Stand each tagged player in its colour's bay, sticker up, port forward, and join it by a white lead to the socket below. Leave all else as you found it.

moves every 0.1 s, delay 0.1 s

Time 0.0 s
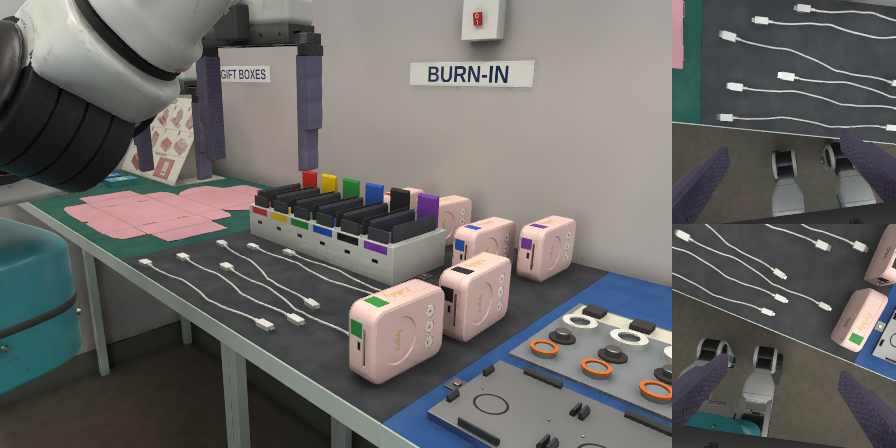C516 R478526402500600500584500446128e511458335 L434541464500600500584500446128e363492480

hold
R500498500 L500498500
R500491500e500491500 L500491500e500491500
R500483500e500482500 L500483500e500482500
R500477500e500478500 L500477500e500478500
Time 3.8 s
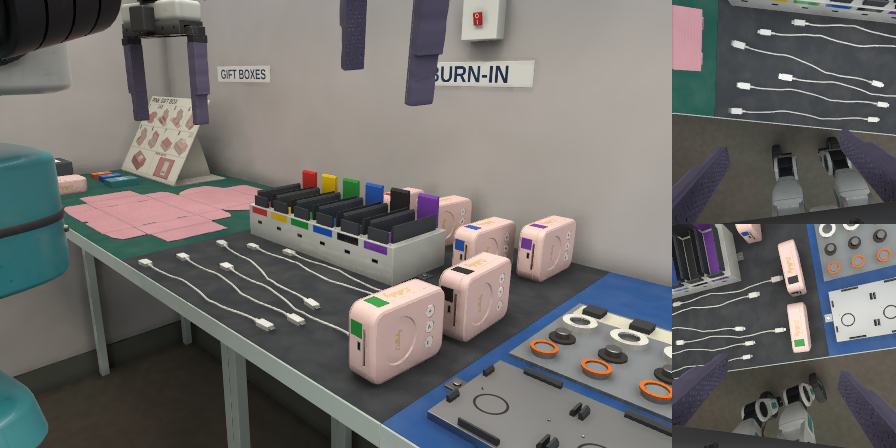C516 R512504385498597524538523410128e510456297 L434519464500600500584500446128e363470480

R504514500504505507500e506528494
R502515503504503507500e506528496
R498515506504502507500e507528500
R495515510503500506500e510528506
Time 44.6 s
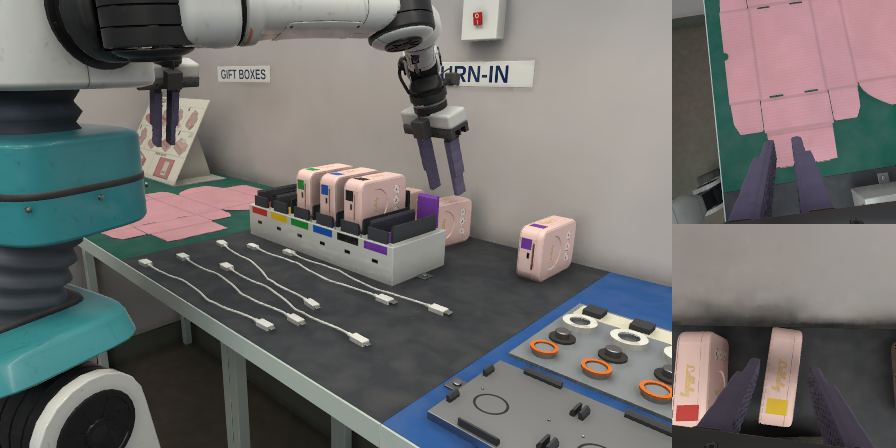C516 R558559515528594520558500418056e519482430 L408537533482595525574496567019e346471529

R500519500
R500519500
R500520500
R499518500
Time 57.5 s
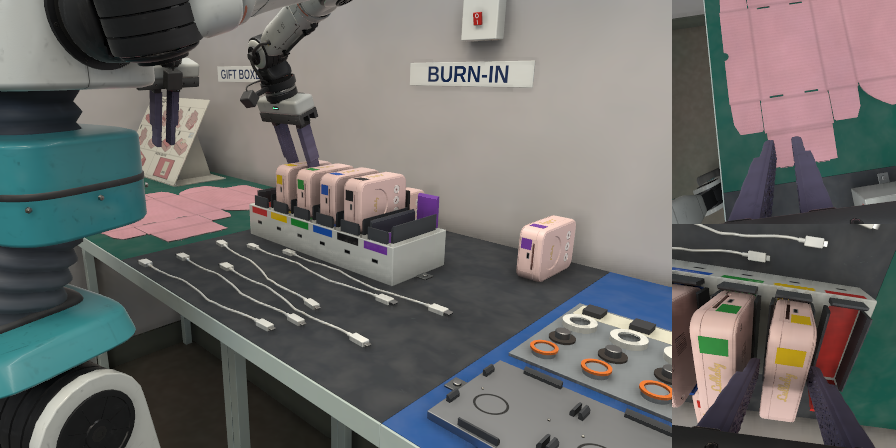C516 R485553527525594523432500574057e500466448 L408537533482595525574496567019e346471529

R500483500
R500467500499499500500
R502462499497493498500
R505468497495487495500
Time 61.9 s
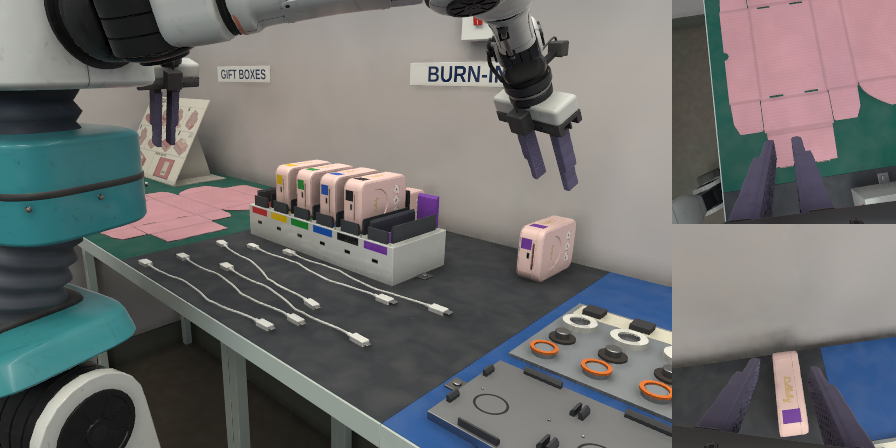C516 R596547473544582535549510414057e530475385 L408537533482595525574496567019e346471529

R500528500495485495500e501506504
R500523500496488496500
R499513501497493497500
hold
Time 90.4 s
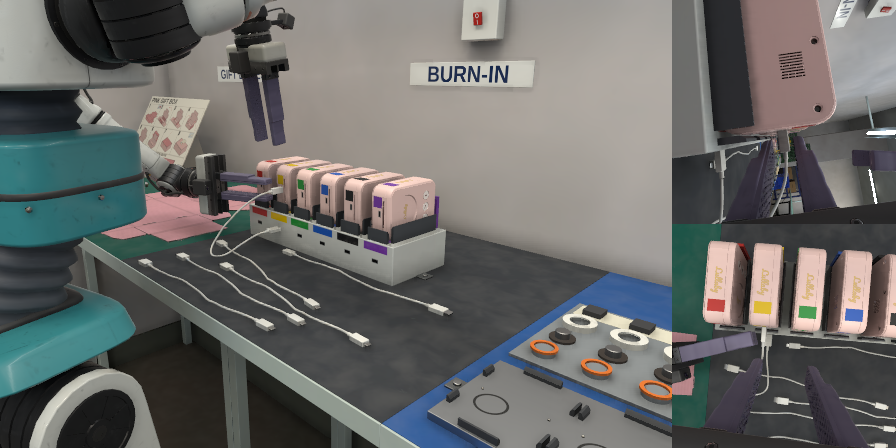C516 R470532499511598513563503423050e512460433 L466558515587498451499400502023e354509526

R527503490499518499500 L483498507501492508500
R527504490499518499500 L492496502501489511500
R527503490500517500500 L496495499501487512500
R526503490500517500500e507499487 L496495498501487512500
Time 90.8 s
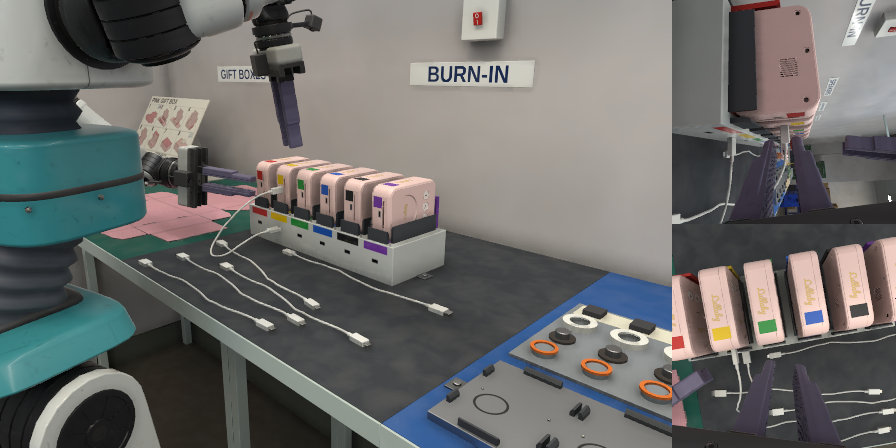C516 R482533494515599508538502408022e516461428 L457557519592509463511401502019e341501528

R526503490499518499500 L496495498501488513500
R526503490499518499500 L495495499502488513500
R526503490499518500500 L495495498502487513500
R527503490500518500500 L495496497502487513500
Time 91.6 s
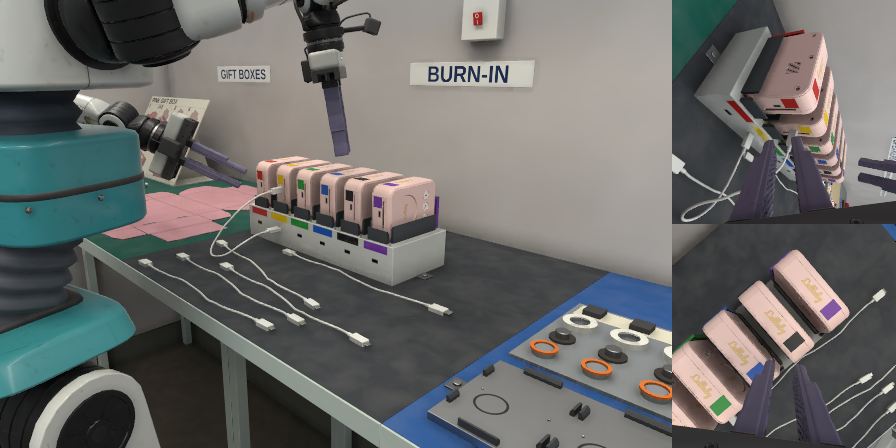C516 R505536485516599498485501401022e522463417 L452553517589546500546412507019e320502522

R523502491500515500500 L492494498502488514500e512502505
R519502493500513500500 L492494497501489514500
R511502496 L491494497501489515500
R503500499500502499500 L490494497501490515500
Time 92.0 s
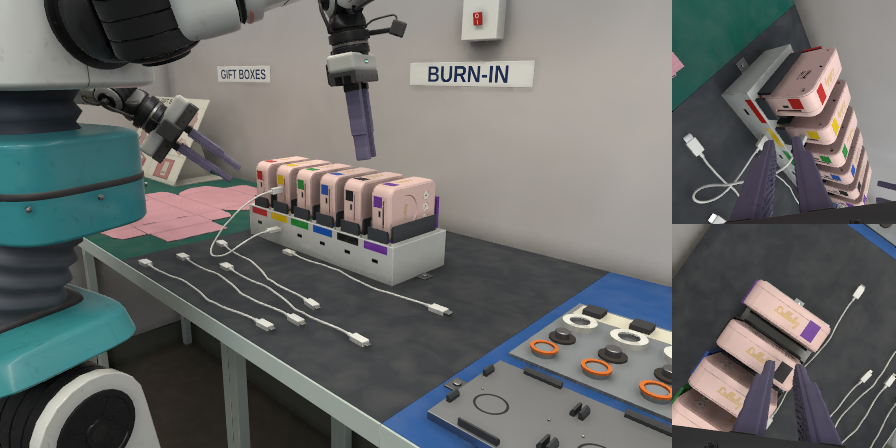C516 R514537482516599494465500406022e524464413 L449550516578561514560421514019e324503523

L490494497500490515500
R499500501500500500500 L490494496499490516500
L490494496499491517500
R500500500 L490493495499491516500
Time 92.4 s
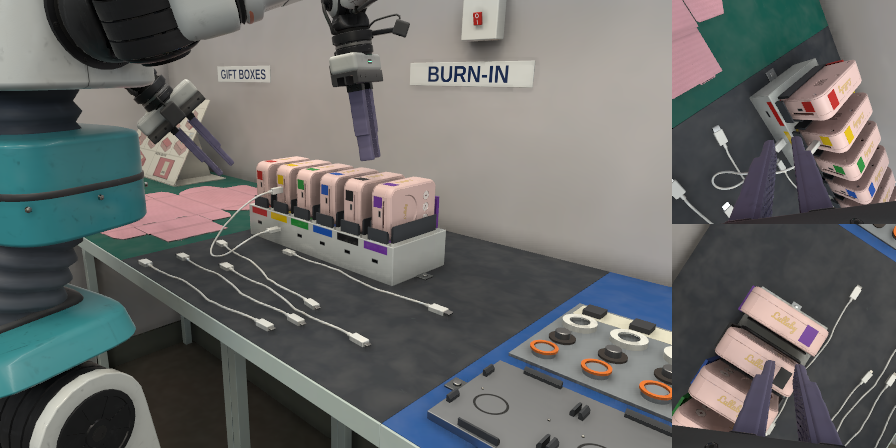C516 R516537481516598494461500408022e524464413 L445547515559577525573436524019e338498528

L489493495499491516500
L489493495498491516500
L490493495498491516500
L490493495498491516500
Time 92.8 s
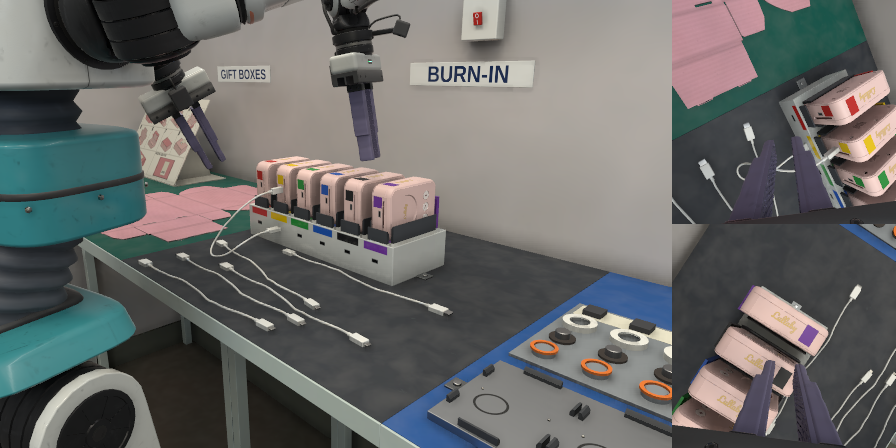C516 R516537481516599493461500408022e524464413 L440544512535589530582456535019e353492530

L490493495497491516500e531479497
L490493494497491515500e527472495
L490492494497491515500e524471494
L490492494498491515500e525476492
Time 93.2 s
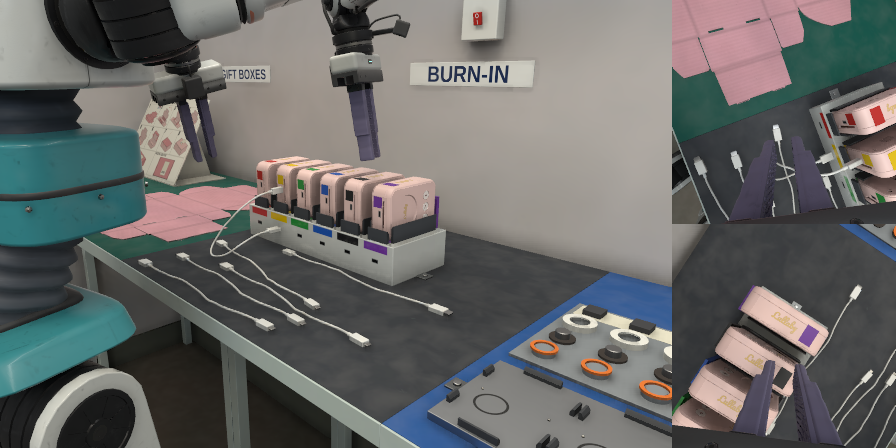C516 R516537481516599493461500408022e524464413 L435541510506596529584480550019e367482528

L491493495498491514500e523479491
L493493496498492511500e516479492
L496496497499496506500e509488495
Le504497498
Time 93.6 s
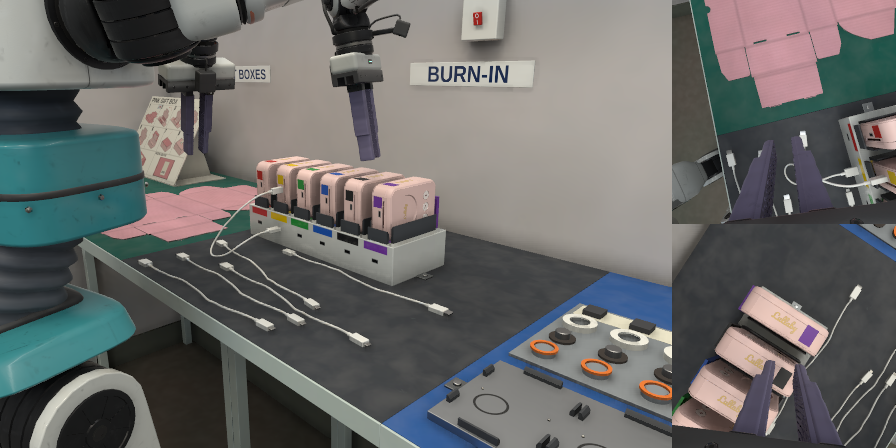C516 R516537481516599493461500408022e524464413 L431537507482595525579499561019e376472525

hold
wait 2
B500500499
B501500491
B503500477
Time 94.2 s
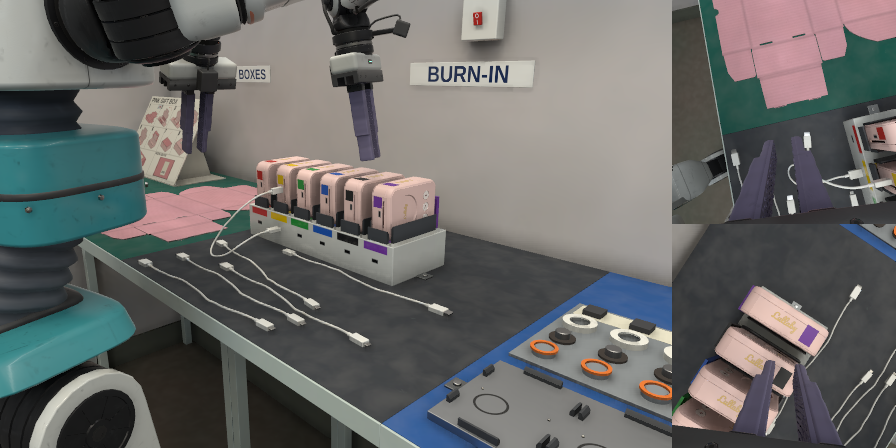C516 R516537481516599493461500408022e524464413 L431537507481595525579500562019e377472524

L501500500 B505500461
R502501499 B507500448
B508499438
R500500499 L501500499 B509499432
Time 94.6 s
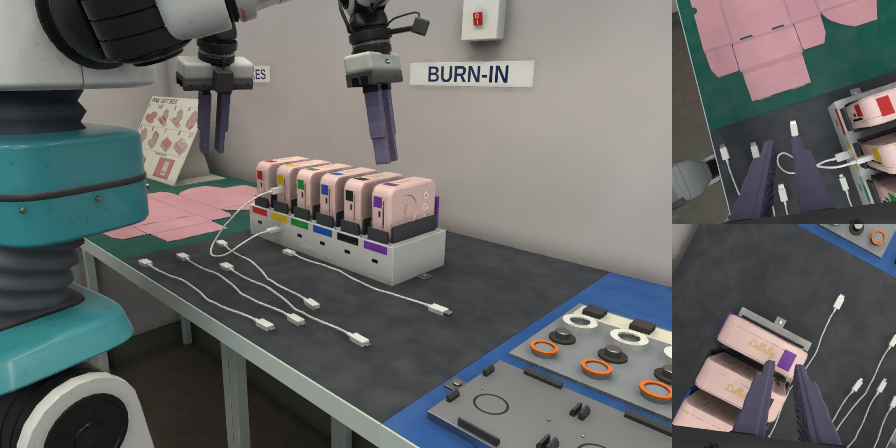C516 R524537469515599492451500413022e525464401 L442537504484595526585500553019e390472527

L501500499 B509499431
B508500435
B507500443
B505500454
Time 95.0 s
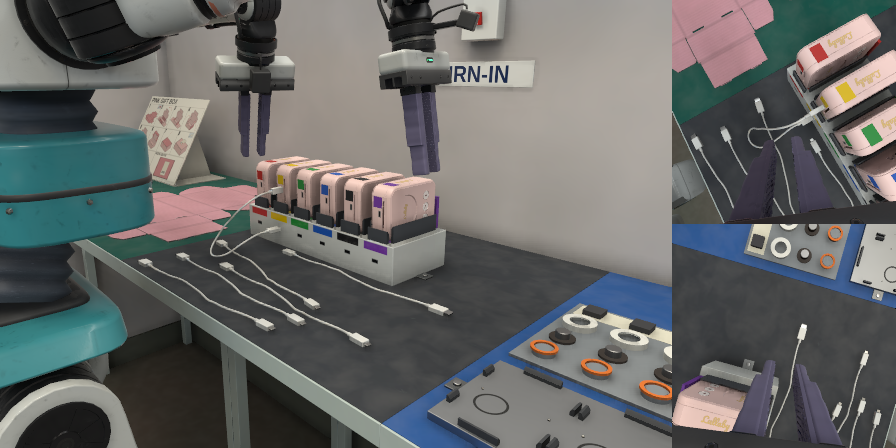C516 R535537447513599489436500423022e523464377 L461537497488595529593500537019e417472529

B504500468
R500500501 L499500501 B502500485
R500500502
hold
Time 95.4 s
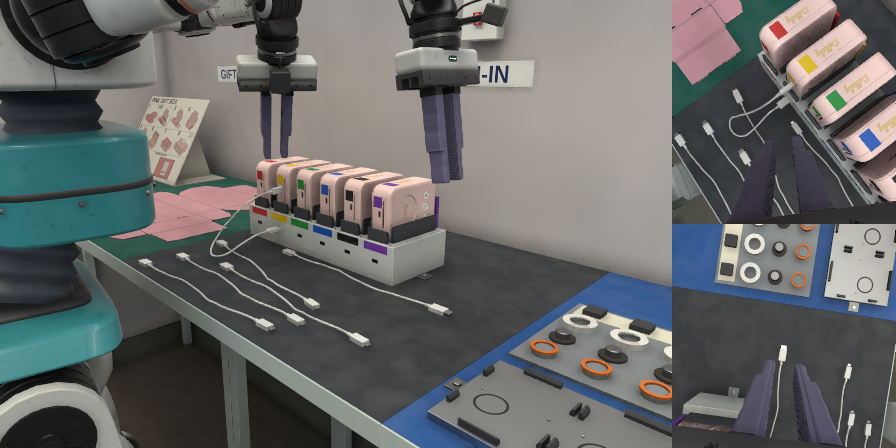C516 R540537431512599488427500432022e520464366 L473537490492595530597500525019e430472528

hold
hold
R500517500 L500512501e499496500
R500534501 L499523502e499497500
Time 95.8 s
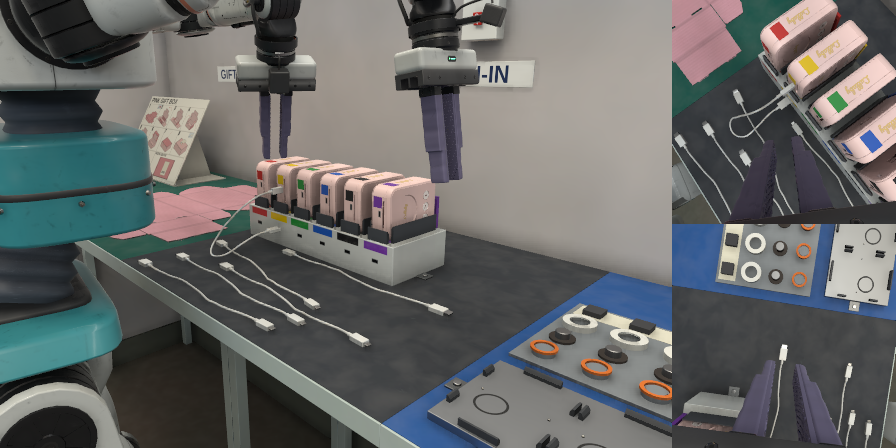C516 R539537432512599488427500432022e520464367 L472537490492595530597500525019e430472528

R500547500 L499517502
R500552500 L500506500499499500500
R499553500
R499552501 L500500500500500500500
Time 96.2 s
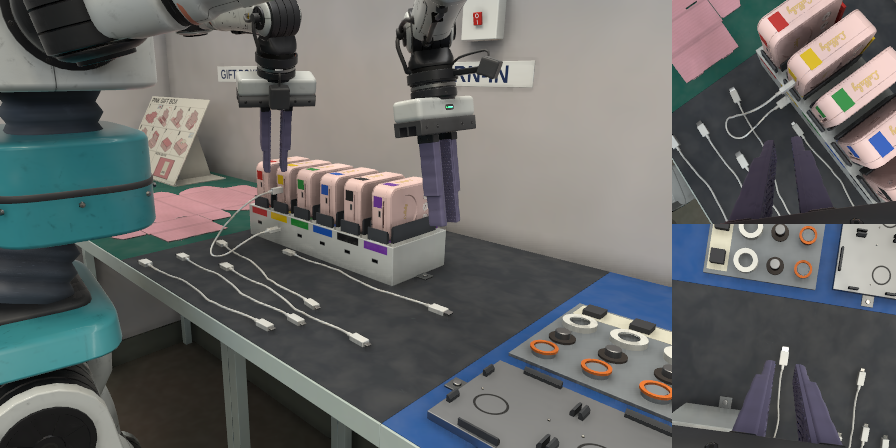C516 R539556432512598487427500432022e522472368 L472543491492595530597500525019e429471528

R500547501e502518509
R500539500
R500522500
R500507500500500500500
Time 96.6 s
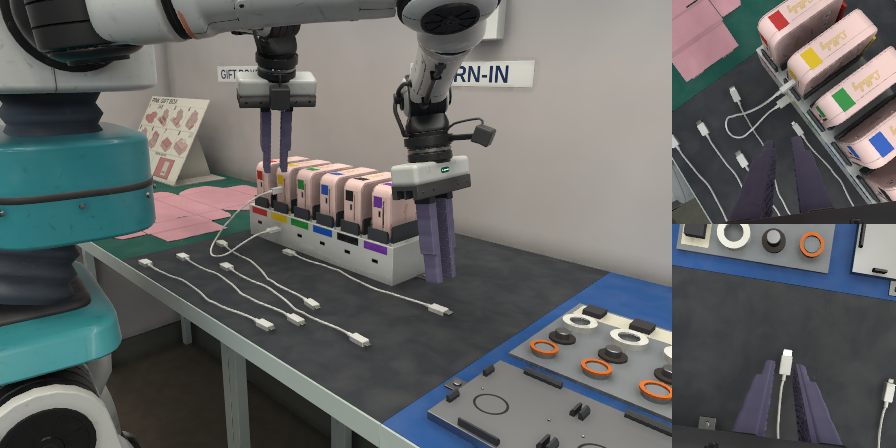C516 R539575432512598487427500432022e523481372 L472544491492595530597500525019e429472528

hold
hold
hold
R499508499
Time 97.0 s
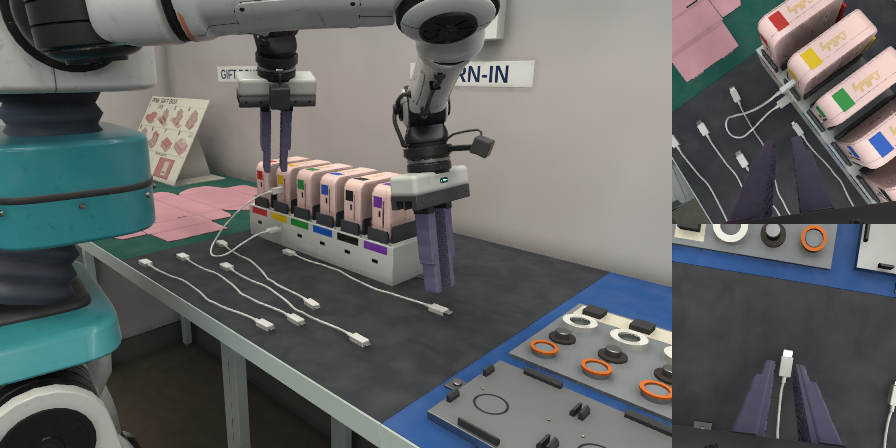C516 R539578432512598487427500432022e523482373 L472543491492595530597500525019e429472528

R498516499
R498519499
R499516500
R499511500
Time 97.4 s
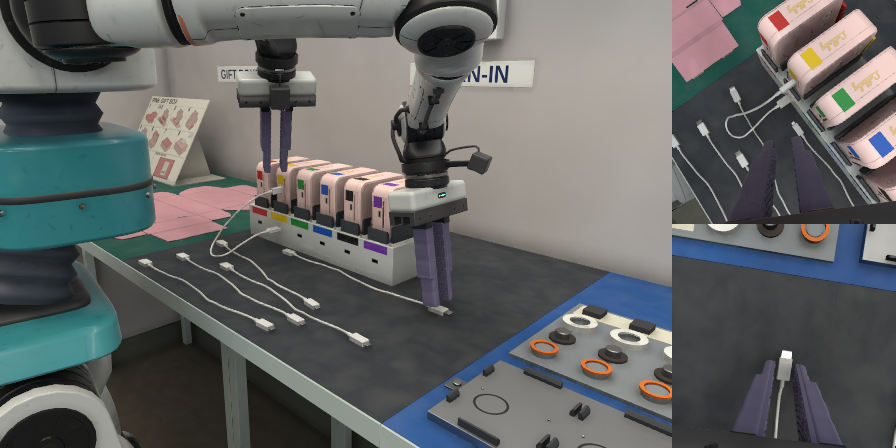C516 R538585432512598487427499432022e523485374 L472543491492595530597500525019e429472528

R500506500
R500503500
hold
R500500500500500500478
hold
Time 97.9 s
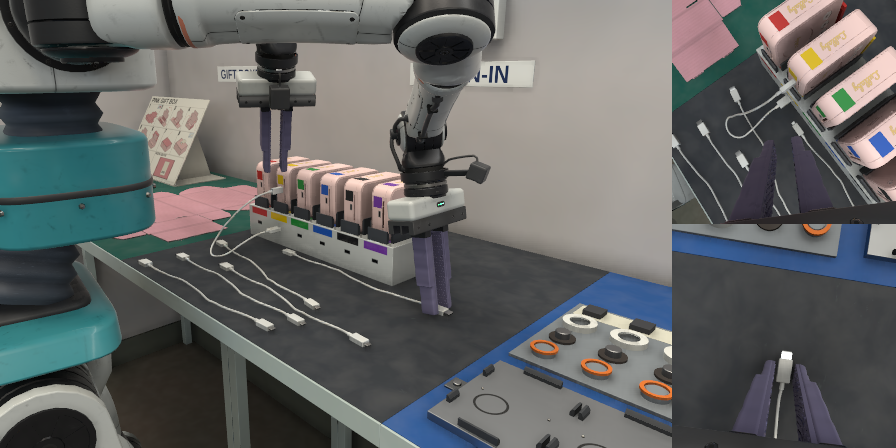C516 R538587432512598487427500432022e523486374 L472543491492595530597500525019e429472528

hold
hold
hold
hold
R497490495500502500500
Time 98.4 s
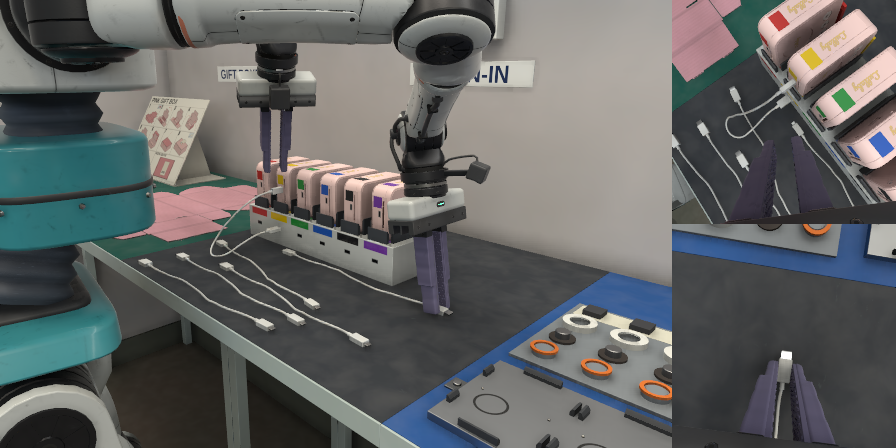C516 R538587432512598487427500432015e523486374 L472543491492595530597500525019e429472528

R494480489500504500500 L501501499
R489475482500507500500 L505510495
R485476475500509500500 L510521490
R483480471500510500500 L515529485
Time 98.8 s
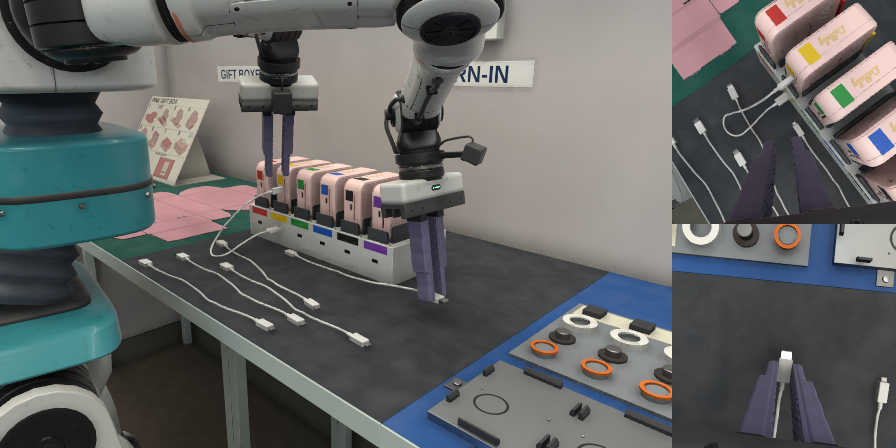C516 R535579426511598487422500437015e523482368 L473547489492595530597500525019e430473527

R482484469499511501500 L518534483
R481489467499511501500 L519536482
R480494466499511501500e492495468 L519536482
R480498466499511500500 L519536482
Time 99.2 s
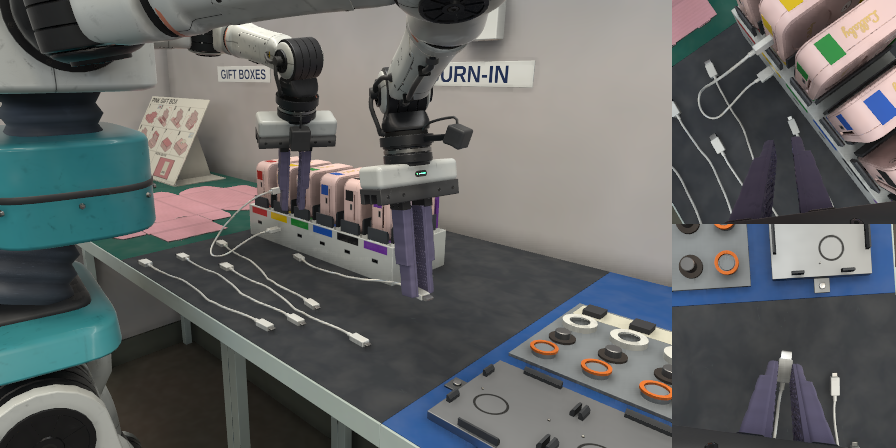C516 R527572412509599485413500451015e520479354 L481561482491595530597501526019e439481519

R480500467500510500500 L518536482
R479501466500510501500 L516532484
R480500466499510501500 L513524488
R481500468499510500500 L507513493
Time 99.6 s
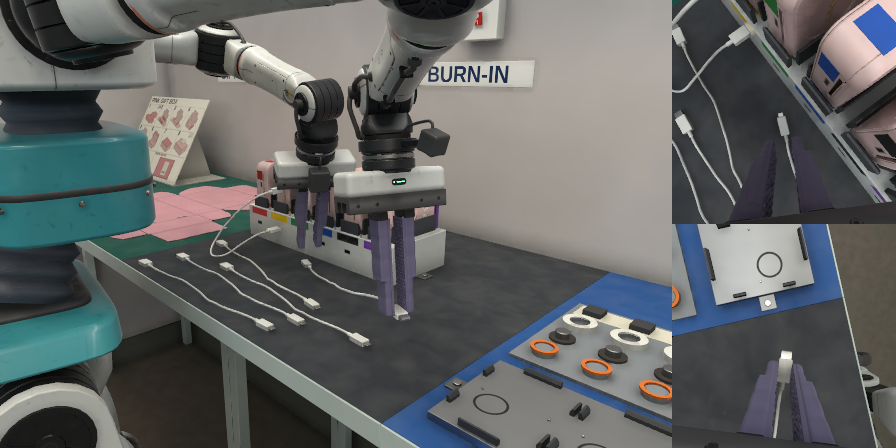C516 R517572397506599484406500465015e515480339 L488576475491595530597501526019e445490509

R484500473499508500500 L502505498
R491500484500505500500
R497500495
hold
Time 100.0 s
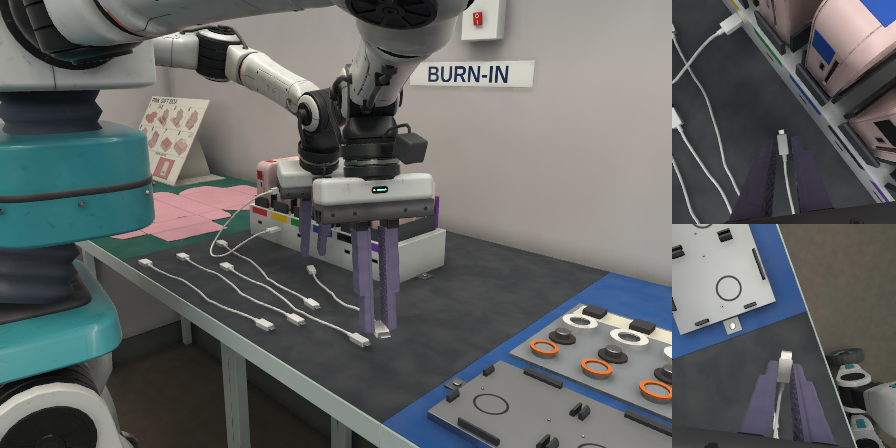C516 R512572388505599484403500475015e508482328 L490578474492595530597500525019e446492506

hold
hold
L499508500500501500500
L498516500
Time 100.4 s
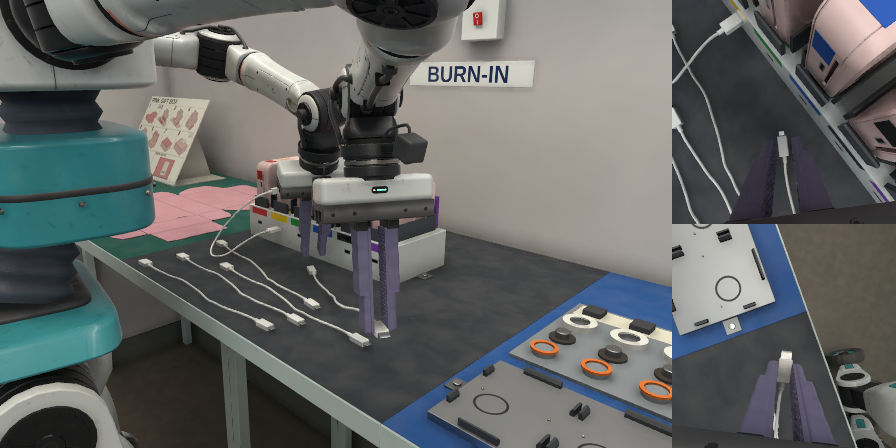C516 R512572388504599483403500475015e508482328 L490578474492595530597500525019e446492506

L499518500
L500516500500501500500
L500511500
L500506500
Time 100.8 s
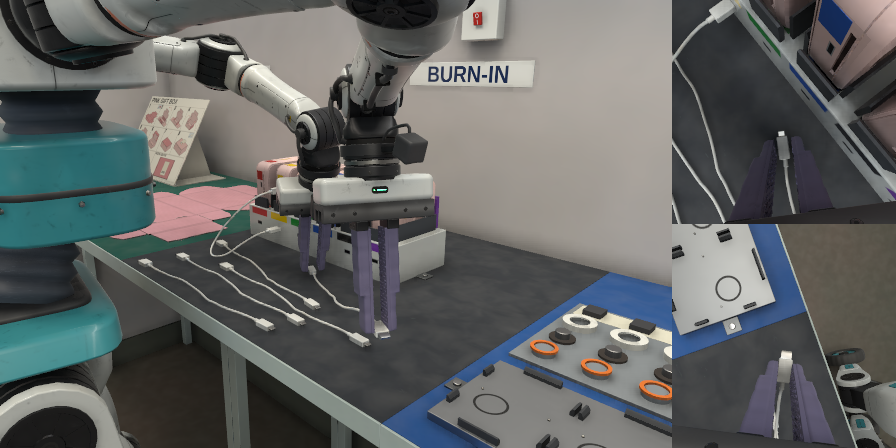C516 R512572388504599483403500475015e508482328 L489586474492595530597500524019e446496505

L500503500
hold
L500501500499500500481
hold
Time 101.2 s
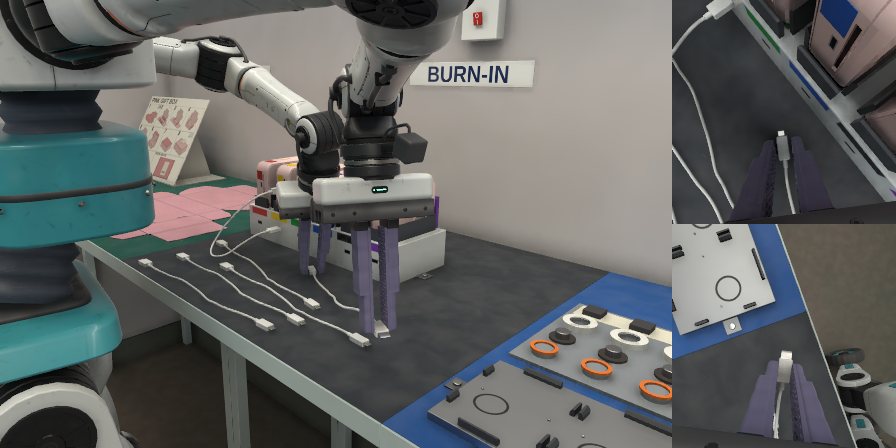C516 R512572388505599483403500475015e508482328 L489587474493595530597500524019e446497505

L500501500500500500500
hold
hold
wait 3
R500484500 L499490500
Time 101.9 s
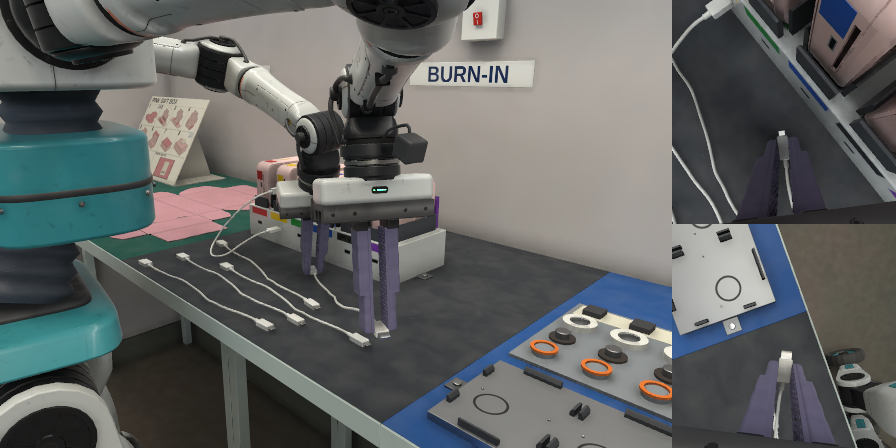C516 R512572388505599483403500475015e508482328 L489587474493595530597500524012e446497505

R499470503500498500500 L498478501
R493466512499493501500e505486508 L497468506
R488469522499489500500e513482522 L493466511
R485476530499485500500e517481529 L488469519500499500500
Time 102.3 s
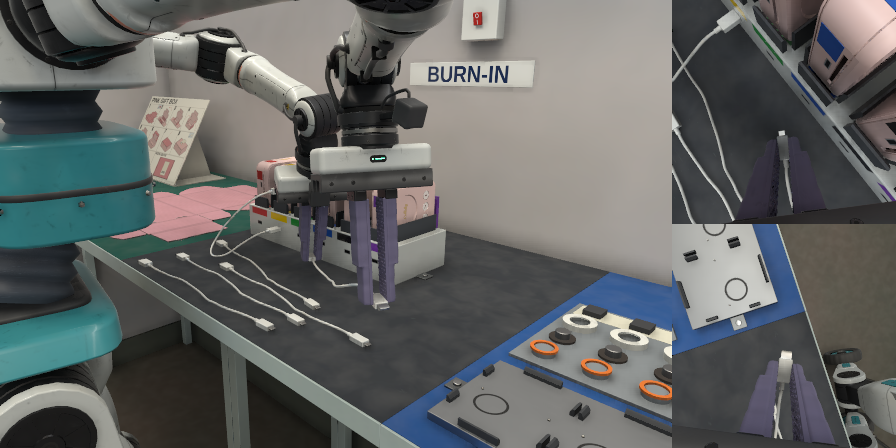C516 R511564389505599484404500472015e508479328 L489580474493595530597500523012e445492508

R483483533500483501500 L483474526500498501500
R482487535500482501500 L481477529500498501500
R482487535500482500500 L481478530
R482487535501483500500 L481479530500499500500
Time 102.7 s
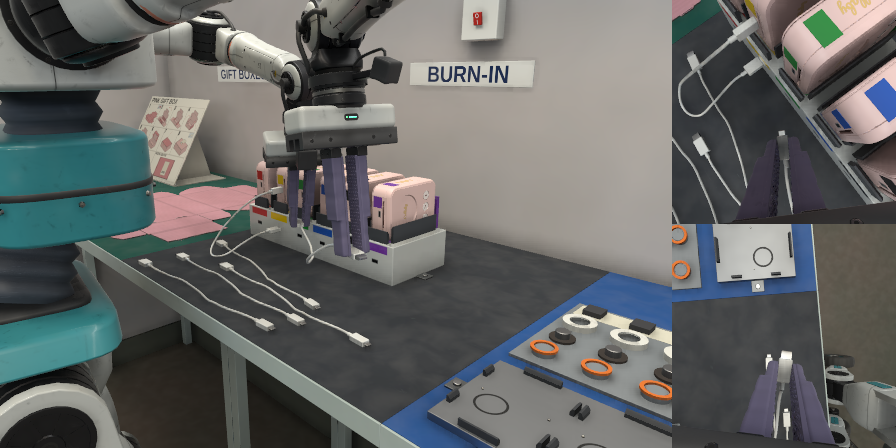C516 R504553405509598485415500448015e516472344 L482566485492595529597500525012e439484519

R482487535501483501500 L481479529500498501500
R482488534500482501500e505485541 L481479529
R482488534500482500500 L481479530
R482487535501483500500 L481479530500499500500
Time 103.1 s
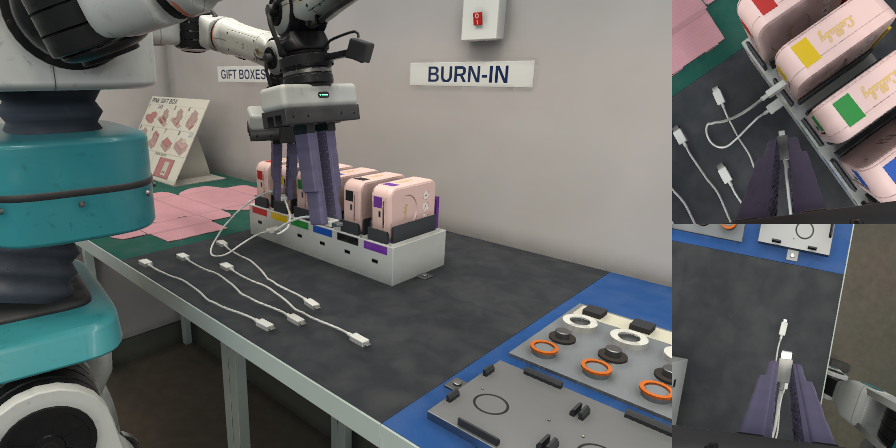C516 R496548420513598487432499427015e520466362 L474557498492595529596500527012e428478531

R482487535501483500500 L481479530501498500500
R483487535500482501500 L481478529
R483487535500482501500 L481478529500498501500
R482487535501483500500e491490534 L481479530
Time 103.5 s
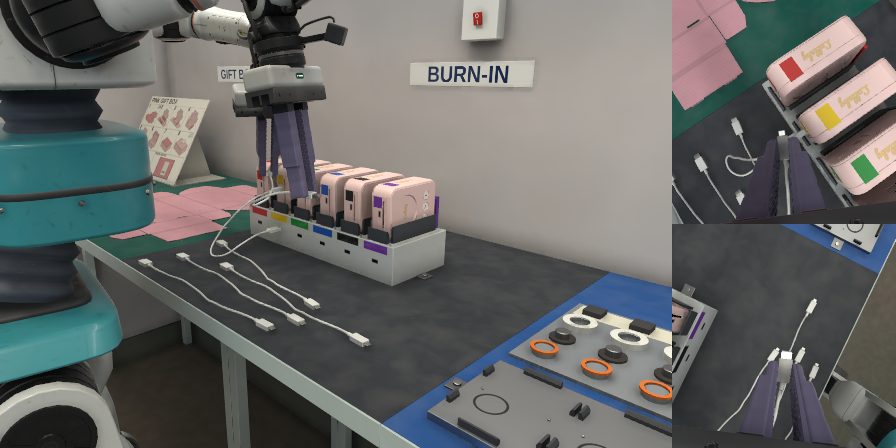C516 R488542435515598491454499411015e519461380 L465547511492595530596500528012e415473539

R482487535501483500500e489490533 L481479530500499500500
R482487535500482500500 L481478530501499500500
R482488534500482500500 L481479528
R484489530501485500500 L484483524500499501500
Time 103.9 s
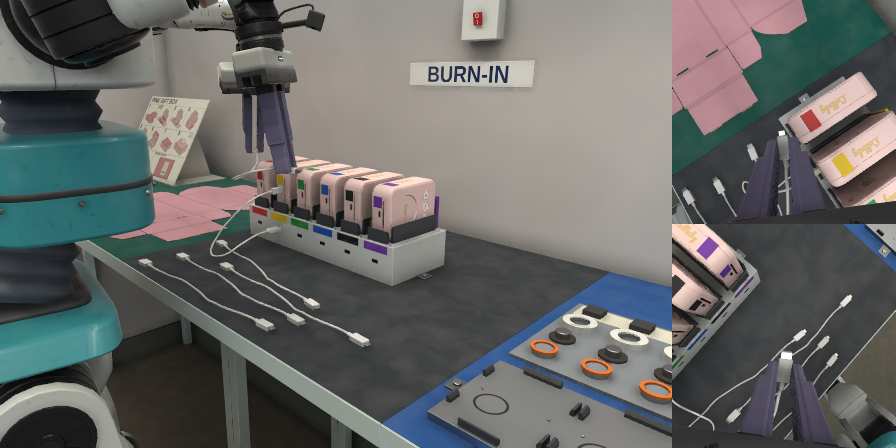C516 R481537449517598495475499403015e514457395 L458539522491595529595500530012e400469545

R487491525501488500500 L487486520
R493495515501492500500 L493492511501499500500
R498498505 L498497504501499500500
hold
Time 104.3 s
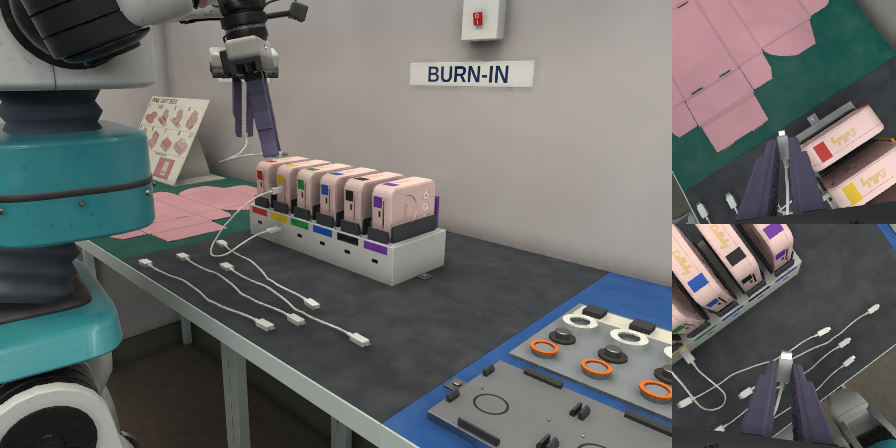C516 R475532461518598499497500400015e510457405 L452532532490595529595500531012e391468547

hold
hold
B499500504
B498500515
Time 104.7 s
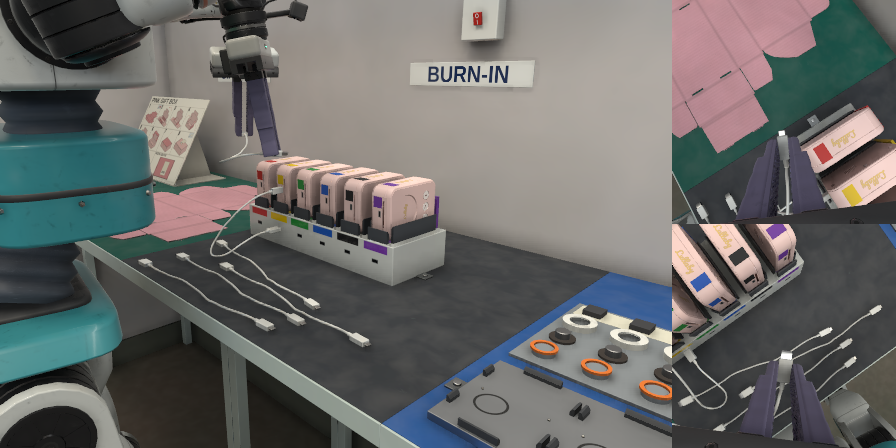C516 R475532462518598500498500400015e511457404 L451532533490595529595500532012e391468547

B496500531
B495500546
L498500501 B493500557
R499500501 B492499565
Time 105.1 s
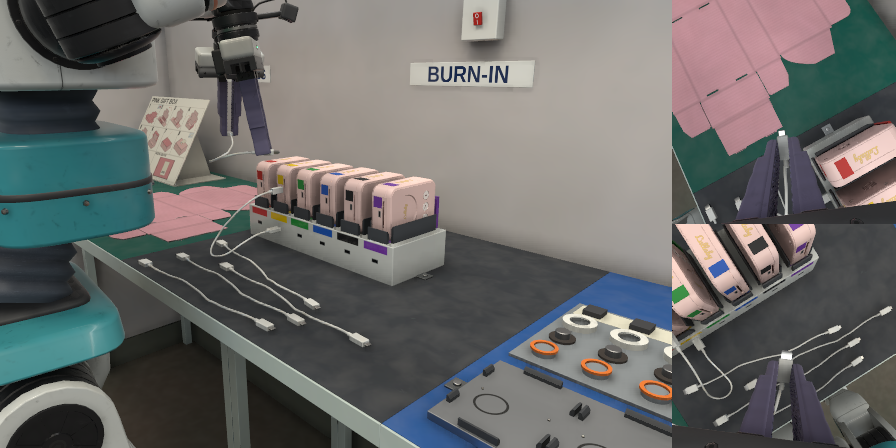C516 R470532467518598501506500400015e510457413 L440532536487595528592500540012e379468545

B491499568
B492499568
B492500563
B493500555
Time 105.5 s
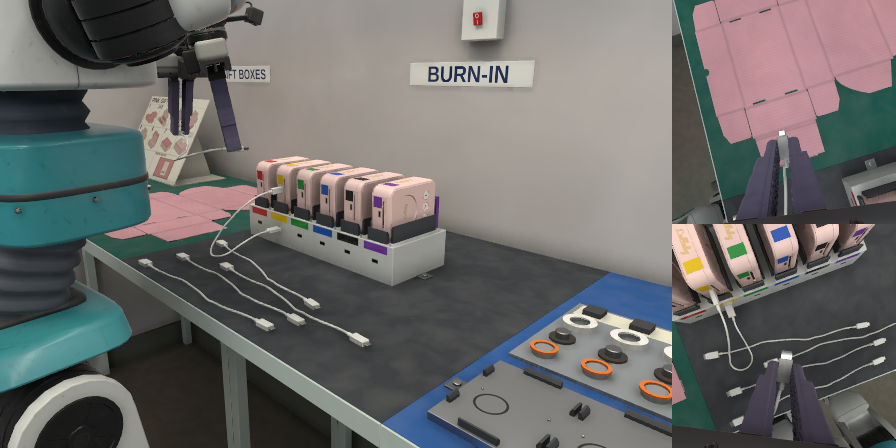C516 R455532477517598505526500404015e505457433 L412532539482595525582500558012e350468535

B495500543
R501500499 B497500528
L502500500 B499500512
hold
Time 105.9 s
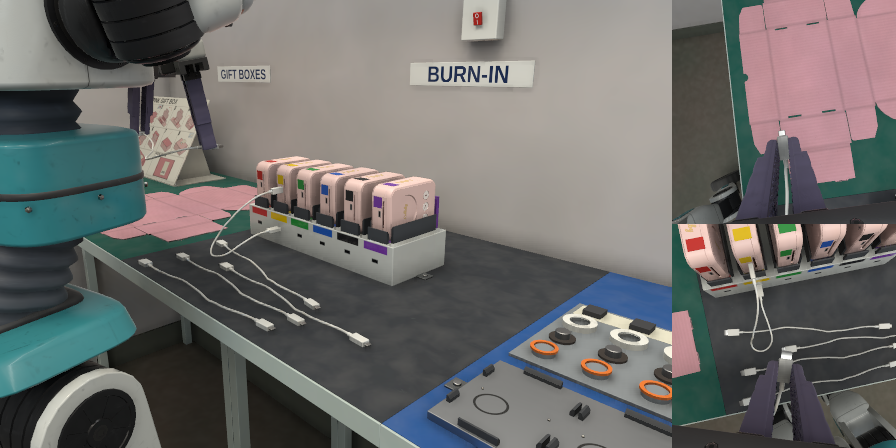C516 R444532482517598507539500408015e500457445 L394532538479595523574500568012e332468526

hold
hold
hold
R499507499500499500500 L502500501502503496500
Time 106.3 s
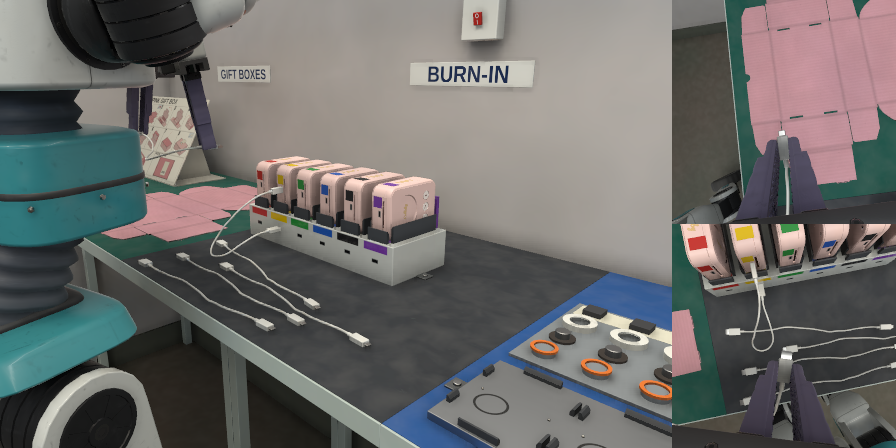C516 R444532483516598507539500408015e500457446 L393532538479595523573500568012e333468526

R498516498 L504500502505506491500
R497523497500498500500 L506502503507508488500
R497526497500497500500 L508503504508509486500
R496529497500497500500 L511505505508509486500
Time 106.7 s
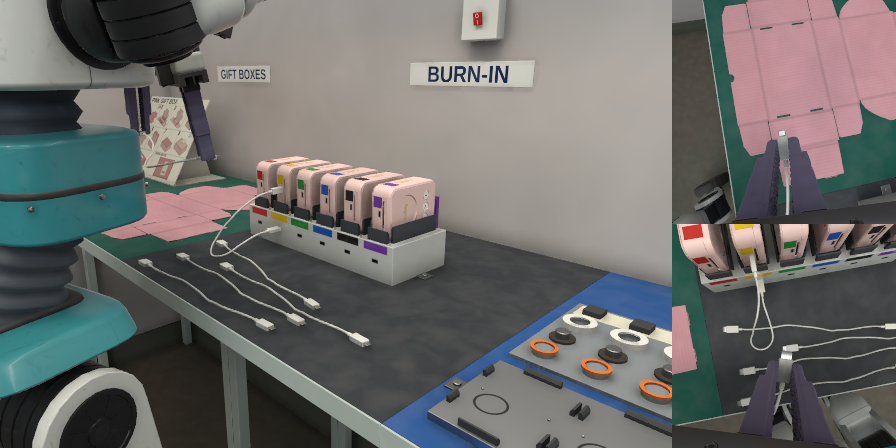C516 R443538482516598507541500409015e500460447 L395532539491595530577487562012e326470524

R496530497500498500500 L513505506508508486500
R496530497500497500500 L514506506508508486500
R496529497500497500500 L514506506508508485500
R496529496500497500500 L515507506509508485500
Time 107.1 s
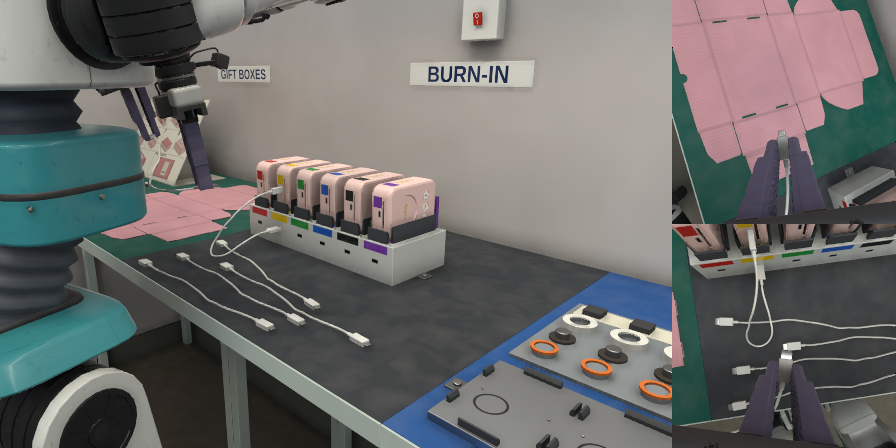C516 R442551481516598508545500411015e499466450 L400534541516590541579464549012e315475520

R496530496500497500500 L515506507509507485500
R496530497501497500500 L516506507509507485500
R494529499501497501500 L516506506508507484500
R491528502500497501500 L517507506508507484500
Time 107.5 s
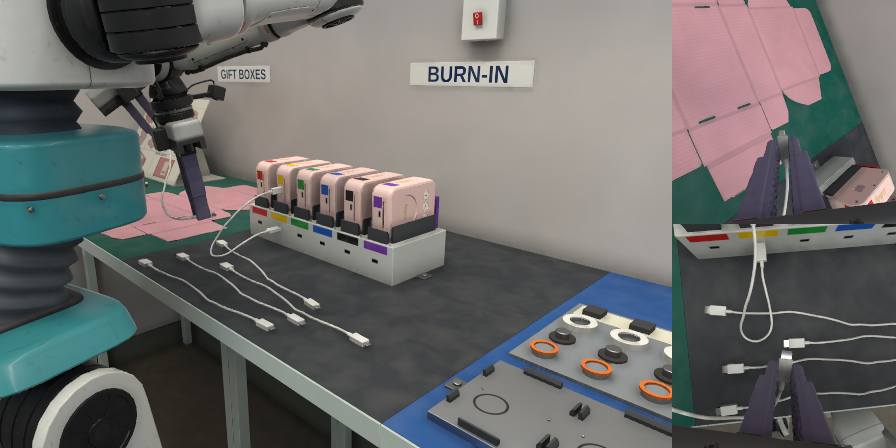C516 R440564479516598509549500413015e497474454 L407537544540577549573441534012e305482515

R487525507500497500500 L517508507508506484500
R483518513500496500500 L518508507507507484500
R481511517500496500500e479506512 L518508506505507484500
R485505515 L514507503503506488500
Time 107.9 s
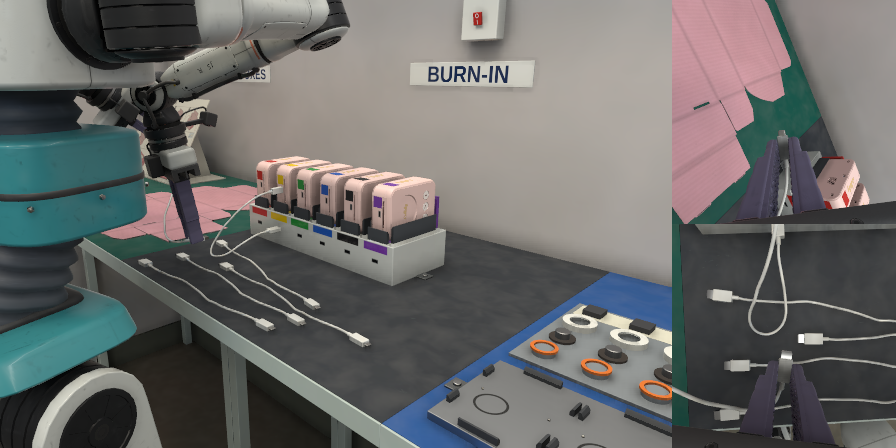C516 R434575482515598509553500415015e492481458 L415541547562559552559422519012e299487510

R491501510500499500500 L509506500501505493500
R494499508 L507504500500504495500e497515495
R494499507501499501500 L505504500500504496500e495522492
R493500508 L504504501500503496500e496522492
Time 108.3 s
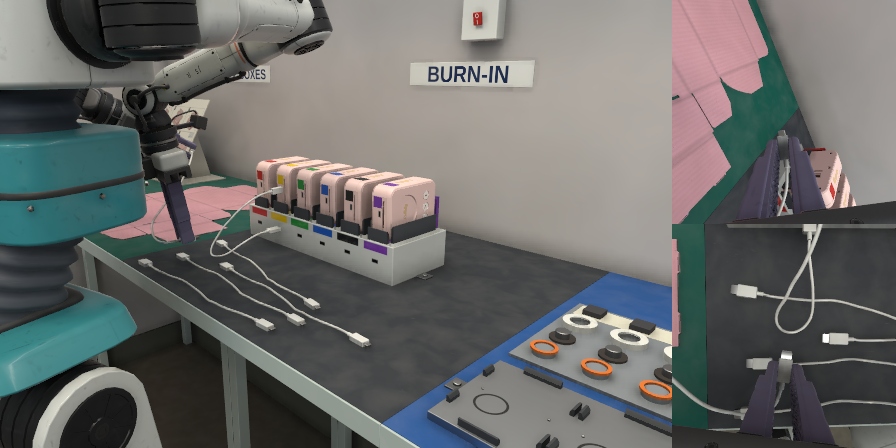C516 R430576487515598509555499417015e486482461 L419543547572550548550414513012e298492509

R493499508500498500500 L505504501501504495500e496519492
R493499515500497500500 L506507499499507493500e496517491
R494500524500497500500 L508510495498512490500e495512492
R499500525500497500500 L507510494497513491500e499503498
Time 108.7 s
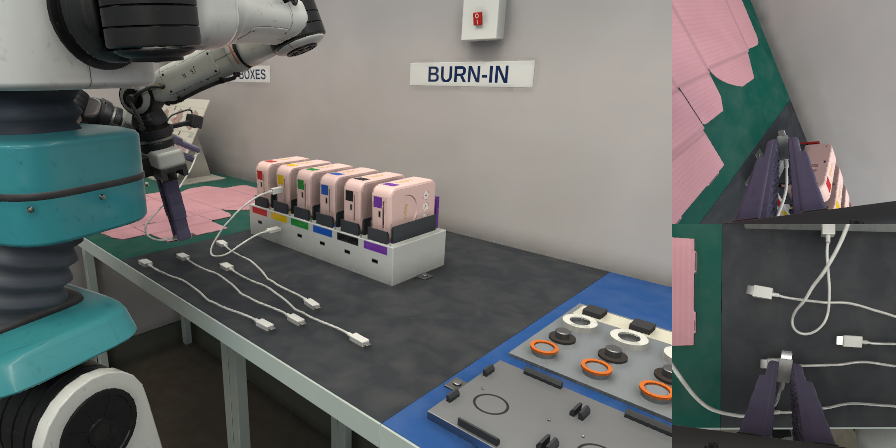C516 R427576491514598510557500418015e483482462 L422545547578544543545411510012e296501505

R506501521500497500500 L505508494497512493500
R510501517501497500500 L505505493497511494500
R513502515 L504505494498510494500
R515502513500498500500 L502505495498510495500
